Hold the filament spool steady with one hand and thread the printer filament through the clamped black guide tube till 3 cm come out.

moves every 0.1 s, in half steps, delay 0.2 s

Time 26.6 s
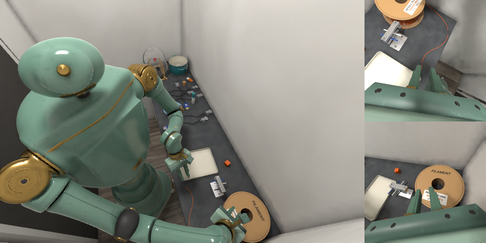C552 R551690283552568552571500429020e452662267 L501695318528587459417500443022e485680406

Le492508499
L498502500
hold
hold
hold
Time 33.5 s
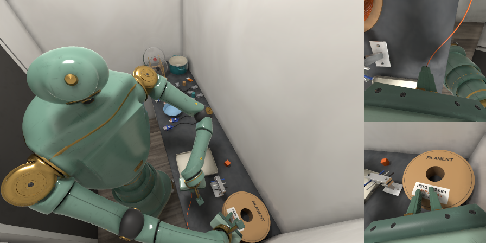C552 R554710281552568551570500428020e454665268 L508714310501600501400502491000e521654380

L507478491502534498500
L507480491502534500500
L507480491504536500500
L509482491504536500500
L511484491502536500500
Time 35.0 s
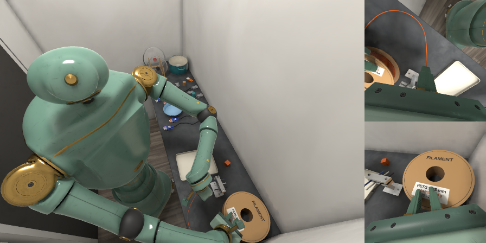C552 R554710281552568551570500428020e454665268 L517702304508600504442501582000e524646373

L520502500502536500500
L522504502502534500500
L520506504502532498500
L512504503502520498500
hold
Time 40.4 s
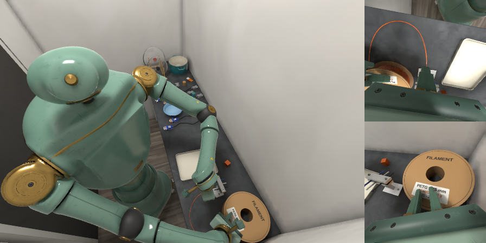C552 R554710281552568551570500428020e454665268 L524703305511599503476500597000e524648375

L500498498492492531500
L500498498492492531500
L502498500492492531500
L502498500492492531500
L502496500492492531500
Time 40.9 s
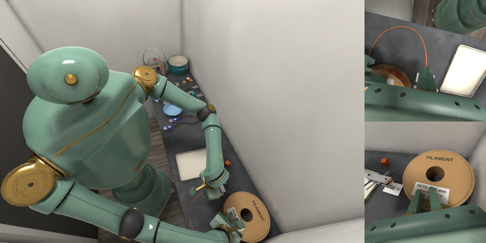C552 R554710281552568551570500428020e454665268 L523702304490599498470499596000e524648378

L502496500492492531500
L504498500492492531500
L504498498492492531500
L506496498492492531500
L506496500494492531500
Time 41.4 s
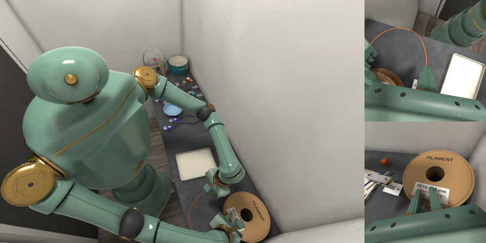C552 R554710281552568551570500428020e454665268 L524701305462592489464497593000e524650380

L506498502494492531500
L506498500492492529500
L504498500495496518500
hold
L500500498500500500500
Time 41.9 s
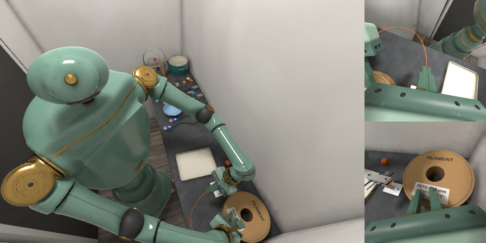C552 R554710281552568551570500428020e454665268 L526700305439577479459492591000e522652378

hold
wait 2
L502500500
L504498500
L506498500
hold
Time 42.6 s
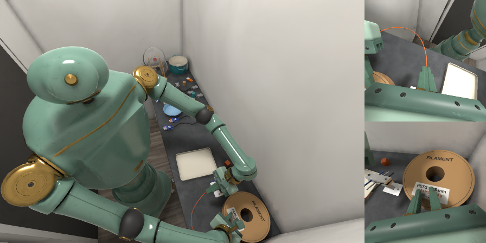C552 R554710281552568551570500428020e454665268 L526700305437575478459492591000e522652378

L504500500
L504502500
L506502502
L506502502
hold
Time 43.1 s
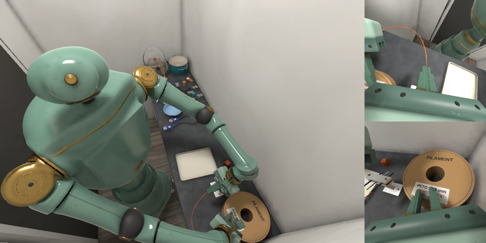C552 R554710281552568551570500428020e454665268 L527700305437575478459492591000e522651377

hold
L504504502505500488500
L508508503508500473500
L510508503509500467500
L510508503510500469500
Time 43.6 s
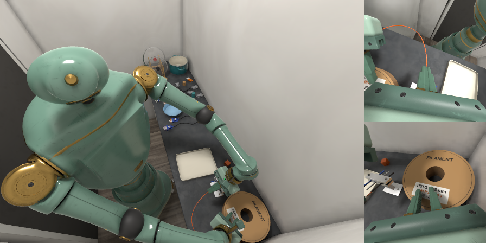C552 R554710281552568551570500428020e454665268 L528701305442579480458492590000e523651377

L510508503510500469500
L508508503510500471500
L506504504507500481500
L504502502504502494540
L502500500502500500540
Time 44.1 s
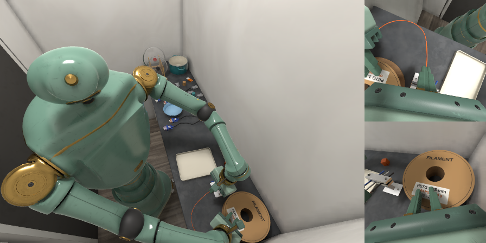C552 R554710281552568551570500428020e454665268 L531703306467593488456496590000e524650381

L500500500500500500540
L500500500500500500540
L500500500500500500528
hold
L500500498500500498500
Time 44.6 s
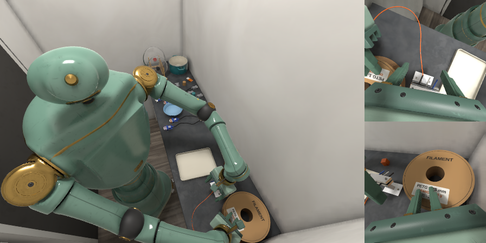C552 R554710281552568551570500428020e454665268 L531703307468594489456496590084e524649381

L492500495505498488500
L481500489510496477500
L477500488512496471500
L479500488512496469500
L479498490512496471500e496496476
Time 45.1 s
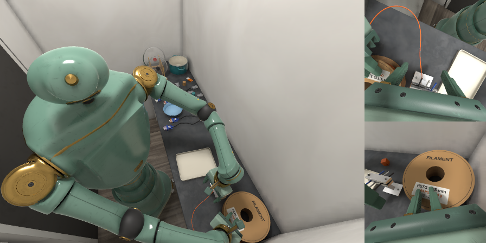C552 R554710281552568551570500428020e454665268 L528703305479598493454497589084e524649380

L477498490514494471500
L477498490514494469500
L479496488512496471500
L487496493507498483500
hold
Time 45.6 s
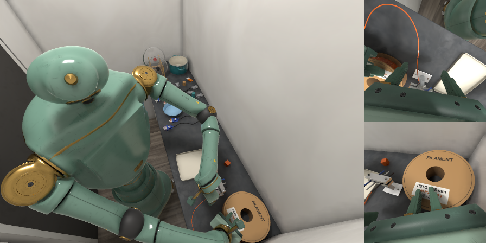C552 R554710281552568551570500429020e454664268 L522703302508600504449500586084e524647373

hold
hold
L503508488506492494460
L506514479509486487460
L505510484505490492460
L502504496502496496460
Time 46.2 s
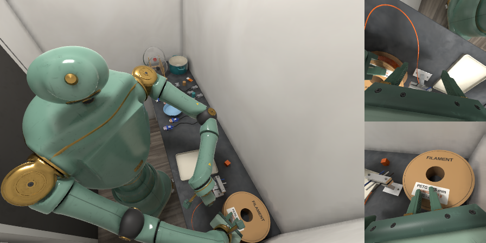C552 R554710281552568551570500428020e454664268 L522704300515598509446500584057e522645365

L500500500500500500468
hold
L500500500500500500500
L502500500498500500500
L510500503495504508500
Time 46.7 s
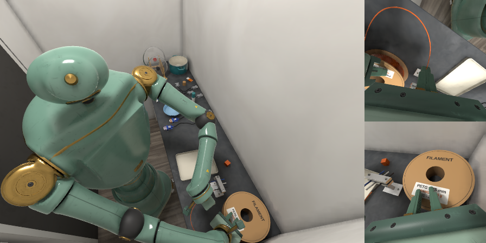C552 R554710281552568551570500428020e454664268 L522705299517598511443500582000e522645364

L517500509491508517500
L519502515488510521500
L519502515488510523500
L521502514488510523500
L519504517488510521500
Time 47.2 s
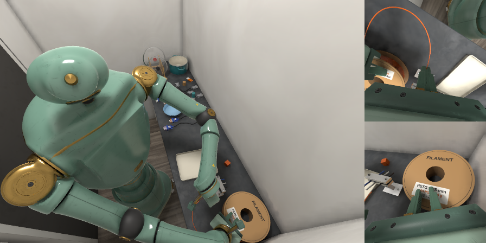C552 R554710281552568551570500428020e454664268 L526705302506600503448500585000e523647373

L519504517488510521500
L517506515489508519540
L511504509493504513540
L502502504496502504540
L500500500500500500540
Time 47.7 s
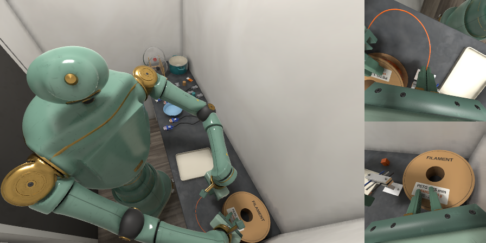C552 R554710281552568551570500428020e454664268 L530706305488599493455500589013e524649380

L500498498500500500530
hold
L498500498502500498500
L488498495505496490500
L477492490511494481500
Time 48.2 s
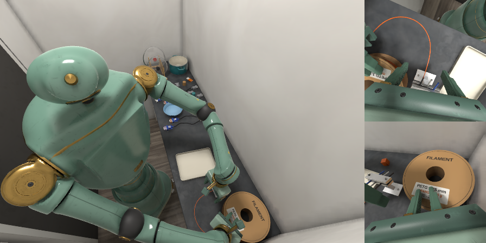C552 R554710281552568551570500428020e454664268 L530706306486599492456501590083e524650381

L471490486512494477500
L469488486512494477500
L471490488514492477500
L473490486512494477500
L483492491507496485500
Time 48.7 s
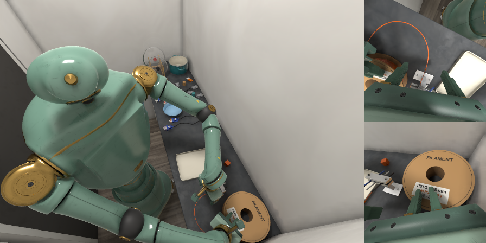C552 R554710281552568551570500428020e454664268 L524704303502600500452501588083e524647375

hold
L500500500
hold
hold
hold
L496512498504502498481
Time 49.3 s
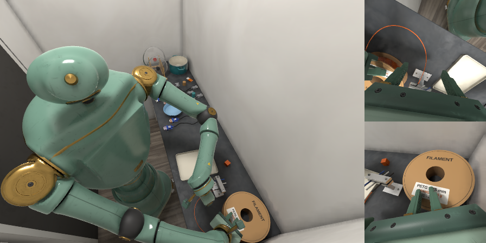C552 R554710281552568551570500428020e454664268 L521702302513599506449501586083e524645370

L492524497506502494461
L490528495505502492500
L490526495503502492500
L496516498
hold
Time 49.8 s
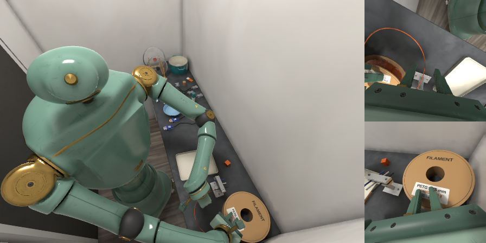C552 R554710281552568551570500428020e454664268 L519708301518598510450500587044e521647366

hold
L500500498500500500460
L500500498500500500460
L500500500500500500460
L500500500500500500488
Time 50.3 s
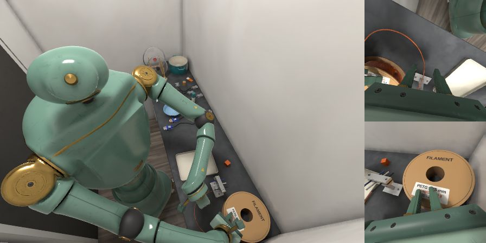C552 R554710281552568551570500428020e454664268 L519709301518598510450501587027e521648366

L502500500500500502500
L508496503495504510500
L515492507490506521500
L517492511488508525500
L519494509488508527500
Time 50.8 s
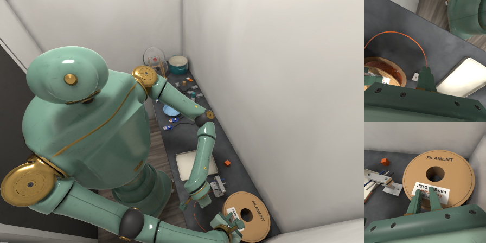C552 R554710281552568551570500428020e454664268 L520708302511599506452500588000e522648370

L519494509488508527500
L519494509488508527500
L521494508488508525500
L521496506488508525500
L519498507488508527500
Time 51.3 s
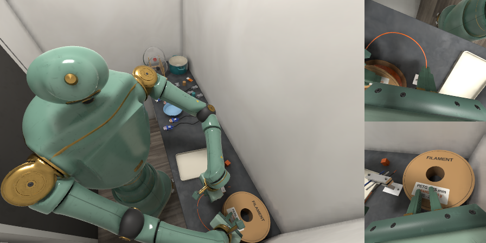C552 R554710281552568551570500428020e454664268 L525706304489599495459500591000e524649378

L517498509490508525500
L512498505493506515500
hold
hold
hold
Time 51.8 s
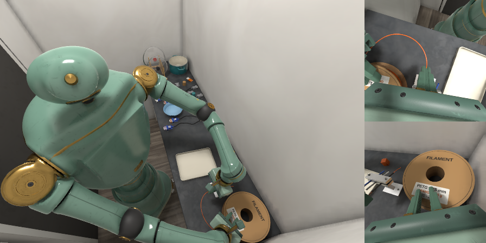C552 R554710281552568551570500428020e454664268 L529705306470595488465501594000e524650381

hold
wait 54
L504502502
L508504503500500500540
L506504502500500500540
L502502500500500500540
